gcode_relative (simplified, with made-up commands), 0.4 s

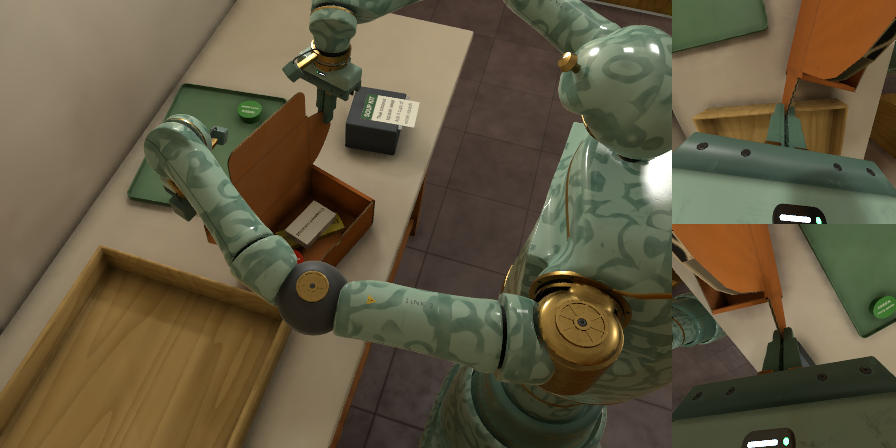R 567 -121 184, 3 12 -99, 98 -20 0, 2. L 630 182 184, -2 -12 -99, -98 20 -1, 2. Base. Camera 180 672 1071, 24 -53 -82, -91 -42 0

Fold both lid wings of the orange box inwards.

T1 G91 G1 X-8.1 Y3.2 Z-0.3 A0.0 B0.2 C-9.6 S0.0
T2 G91 G1 X-8.5 Y0.4 Z0.0 A-0.2 B0.0 C9.2 S0.0
